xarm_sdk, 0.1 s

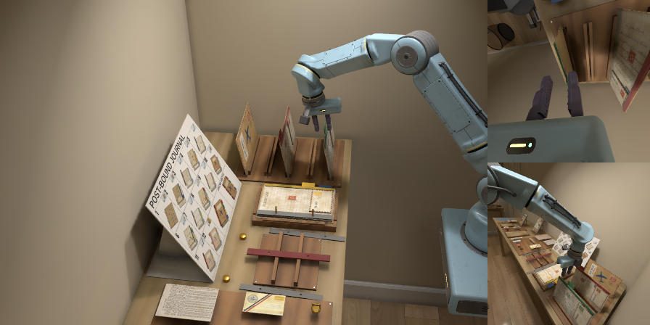R 549 -299 186, -18 1 -98, 98 -1 -18, 26. Base. Camera 455 1249 1240, 17 -78 -61, -98 -17 -5
arm.set_servo_cartesian([549.2, -299.0, 186.0, -169.9, -0.4, 89.1])
arm.set_gripper_position(305)
base.move(0.0, 0.0, 0.0)

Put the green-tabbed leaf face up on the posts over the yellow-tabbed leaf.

arm.set_servo_cartesian([547.0, -298.7, 180.0, -169.9, -0.4, 89.1])
base.move(0.0, -0.2, 0.0)
